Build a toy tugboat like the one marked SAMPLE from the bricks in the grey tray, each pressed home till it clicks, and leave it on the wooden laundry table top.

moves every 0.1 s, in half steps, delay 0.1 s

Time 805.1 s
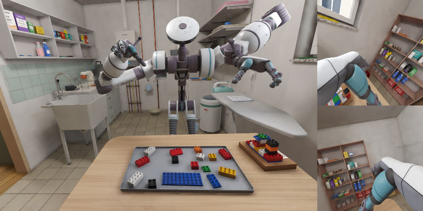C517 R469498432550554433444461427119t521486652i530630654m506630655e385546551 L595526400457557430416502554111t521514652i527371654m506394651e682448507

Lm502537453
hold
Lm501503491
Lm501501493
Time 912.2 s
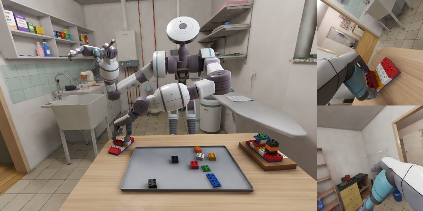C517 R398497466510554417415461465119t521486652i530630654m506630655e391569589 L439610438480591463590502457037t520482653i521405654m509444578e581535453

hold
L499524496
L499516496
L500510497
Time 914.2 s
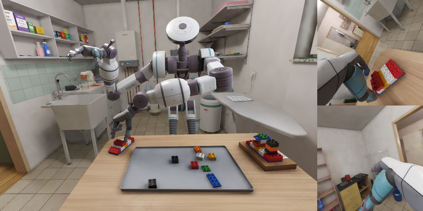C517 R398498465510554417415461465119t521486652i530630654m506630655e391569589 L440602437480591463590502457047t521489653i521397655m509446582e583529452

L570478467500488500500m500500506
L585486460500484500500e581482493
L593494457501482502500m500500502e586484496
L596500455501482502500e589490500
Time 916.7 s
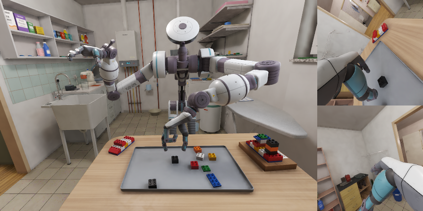C517 R398498465510554417415461465119t521486652i530630654m506630655e391569589 L515601403496590457600504499040t522484653i521400655m509446593e646525458

L500512500t500496500i500505500
L500514500t500496500i500505500
L497516500t500496500i501505500
L498518501t500496500i501505500
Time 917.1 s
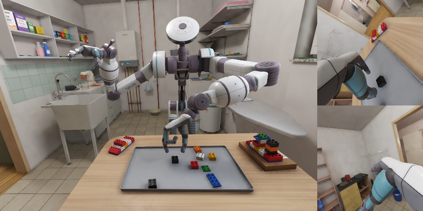C517 R398498465510554417415461465119t521486652i530630654m506630655e391569589 L515604403496590457600504499033t522479653i521407655m509446593e646527458

L500520500t500497500i501505500
L502522499t500496500i500505500
L500526500t500496500i500505500
L500528500t500496500i500505500
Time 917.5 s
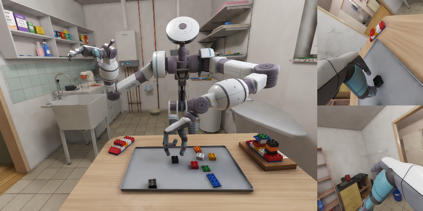C517 R398498465510554417415461465119t521486652i530630654m506630655e391569589 L514608403496590457600504499025t521475653i522413655m509446593e645529458

L500528500t500496500i501505500
L500524500t500496500i501505500e494508499
L500518500t500496500i501505500
Lt500496500i500504500
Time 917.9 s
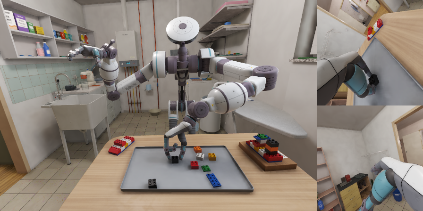C517 R398498465510554417415461465119t521486652i530630654m506630655e391569589 L514614403496590457600504499017t522470653i523419655m509446593e645533459

L500504500t499500500i499500500
Lt501489498i501511497m500500498
Lt502477493i504523492m500501496
Lt504468490i506531488
Lm500500496
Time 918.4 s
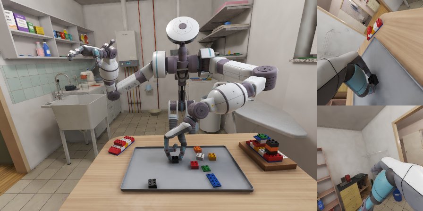C517 R398498465510554417415461465119t521486652i530630654m506630655e391569589 L514614403496590457600504499014t521468653i523421654m509446591e644533459

Lt504469490i503531487m500500496
L501500502m500500496
L501490502t508470490m500500496
L498470501
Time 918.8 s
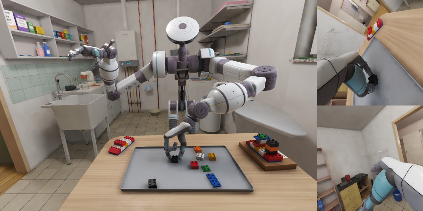C517 R398498466510554417415461465119t521486652i530630654m506630655e391569589 L514614403496590457600504499012t518466653i527422655m509447586e644533459

L494456505499502498500i503530488m500500496
L479450515499504498500
L463452527500508500500
L443462541502512499500t509469490i496531487m500499498e467472485
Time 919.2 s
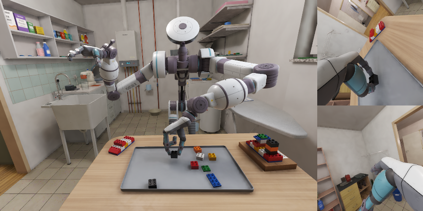C517 R398497465510554417415461465119t521486652i530630654m506630655e391569589 L513606404496590456600503498011t520466653i533423655m509446581e644529458

L429470549500516500500
L418480557500516500500t511469490m500498498
L415494564500518500500
L414498565500518500500i502531487e435500483
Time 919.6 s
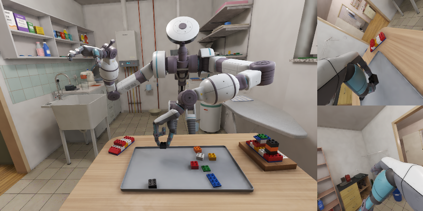C517 R398498465510554417415461465119t521486652i530630654m506630655e391569589 L499600414492590457599503488013t523467653i526422655m509445579e636525455

L414502562501518502500e431500483
L414504562501518502500i495532486e429504487
L414506562500518500500t511470489i485531485e426510490
L414504562500518500500t515471490i489533484e424506491
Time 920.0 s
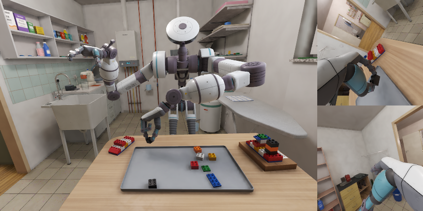C517 R398498465510554417415461465119t521486652i530630654m506630655e391569589 L480600427486590459597504475009t518464652i542425655m509444578e621526451

L414508562500516500500t514469489i498532486e423506492
L418504560500516500500i503529488
L421504558500516500500t501467489i504527489
L429504552501514502500
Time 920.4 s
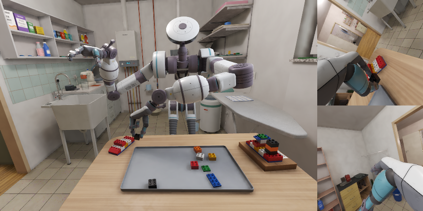C517 R398498465510554417415461465119t521486652i530630654m506630655e391569589 L462601440482590461593503464014t532468653i525423655m509444578e605527450

L439506545501510502500t497468489
L453508534500506500500t496468489i503529488e454506504
L464508526e464502504
L479508515
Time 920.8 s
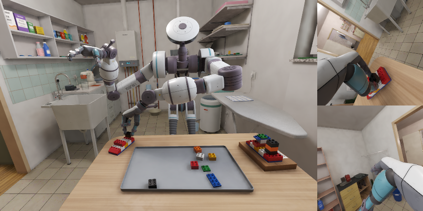C517 R398498465510554417415461465119t521486652i530630654m506630655e391569589 L448602450479590463590503457013t531467653i523422654m509444578e592529451

L491512509
L500508500t497469489
L502506499
hold
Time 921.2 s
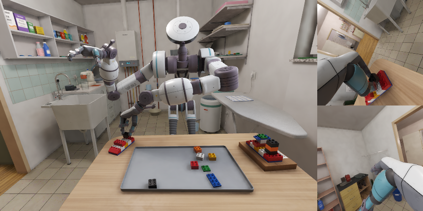C517 R398498465510554417415461465119t521486652i530630654m506630655e391569589 L446604452479590463590503456013t530467653i523422655m509444578e589530451

hold
Lt498468489
hold
hold
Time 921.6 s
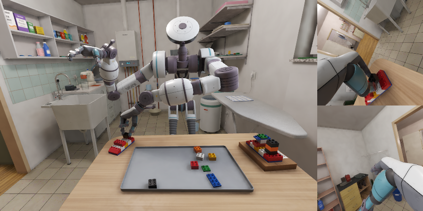C517 R398498465510554417415461465119t521486652i530630654m506630655e391569589 L446604452478590463590503456014t527467653i523422655m509444578e589530451

L500500500500506500500
L499502498499510498500
L498502497499514496500
L498504497498516494500t500469489i506531487
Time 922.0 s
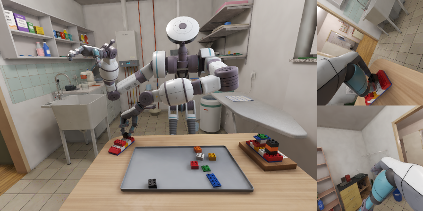C517 R398498465510554417415461465119t521486652i530630654m506630655e391569589 L446604452477590463588503453013t525467653i523422655m509444578e589530451

L498506497498516494500
L497510500499512496500
L499510498
L500512500e496500501
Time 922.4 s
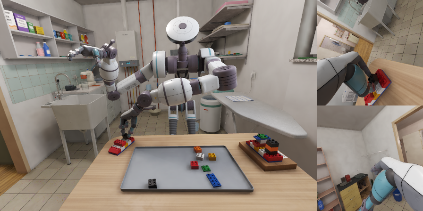C517 R398498465510554417415461465119t521486652i530630654m506630655e391569589 L445606451477591464583499444014t523467653i524422655m509444578e586529451

L500510500
L500506500
hold
hold
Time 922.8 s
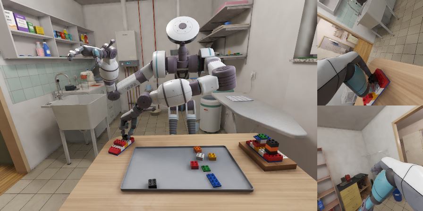C517 R398498465510554417415461465119t521486652i530630654m506630655e391569589 L445608451477591465583499444014t522467653i524422655m509444578e586529451

hold
L500498500
L500494500
L501494502498494501500
L502498503500486503500
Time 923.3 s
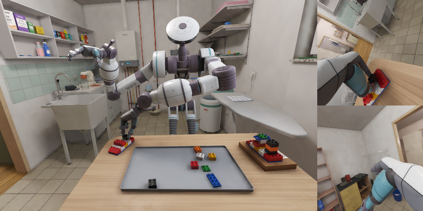C517 R398498465510554417415461465119t521486652i530630654m506630655e391569589 L445607451477591465583499444014t522467653i524422655m509444578e586529451

L504500505498484504500
L502502503498484504500e506498498
L501504504500490503500
L500508503
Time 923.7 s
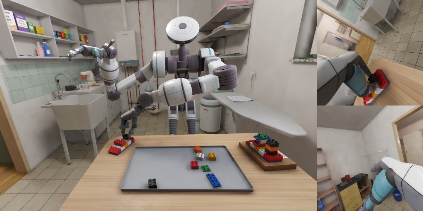C517 R398498465510554417415461465119t521486652i530630654m506630655e391569589 L446607452479590461588500453014t522467653i524422655m509444578e587528451

L500510500
L499510498
L500514500
L500518497
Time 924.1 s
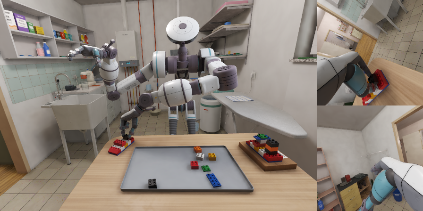C517 R398497466510554417415461465119t521486652i530630654m506630655e391569589 L446608452479590461589501454014t522467653i524422654m509444578e587529451

L500518497
L500520497
hold
L500520497
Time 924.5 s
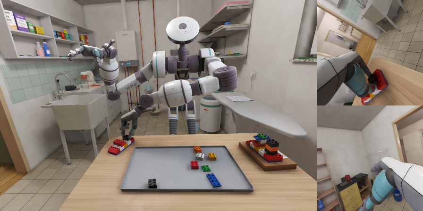C517 R398497466510554417415461465119t521486652i530630654m506630655e391569589 L446609452479590461589501454014t521467653i524422654m509444578e587530451

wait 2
L499516498
L499510498
L500508497
L500506497
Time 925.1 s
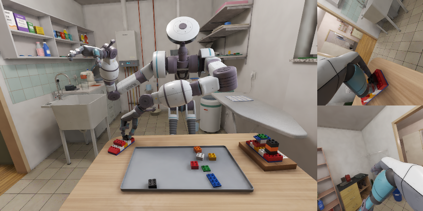C517 R398498466510554417415461465119t521486652i530630654m506630655e391569589 L446609452479590461589501454014t521468653i524423654m509444578e587530451

hold
L500506500
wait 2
L500502500t501483496i502516495
L500500500t499500500i500501500
Lt500501500i500499500
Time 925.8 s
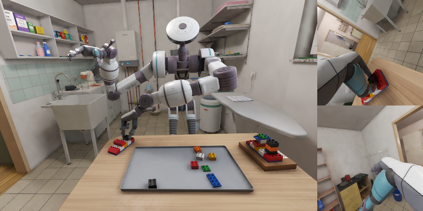C517 R398497465510554417415461465119t521486652i530630654m506630655e391569589 L446609452479590461589501454014t521468653i523422654m509444578e587530451

L500498500
L500494500t501500500
L500486500i500499500
L500472500t500504500i499495500m500500501e500476497
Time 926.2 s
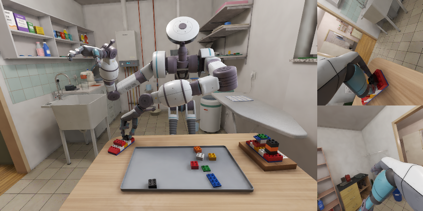C517 R398498465510554417415461465119t521486652i530630654m506630655e391569589 L446608452479590461589501454018t521470653i523420655m509444578e587530451

L503458500t500507500i499489500m500501506e505468496
L514456495500496500500t500509500i498487500m500502509e516470495
L529462489500492500500t500508500i499488500m500502509e531478495
L545472477500484500500m500500507e545486494
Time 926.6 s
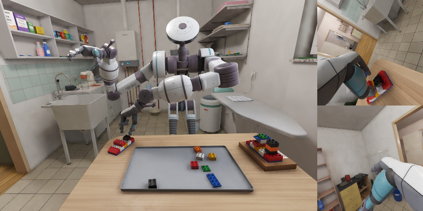C517 R398498465510554417415461465119t521486652i530630654m506630655e391569589 L447601452479590461589501455029t521477653i522410655m509446584e589524450

L557478473501478502500t500502500i500497500m500499505e556494496
L565486470501470502500
L568490468500466500500
L570498467502464499500m500500501
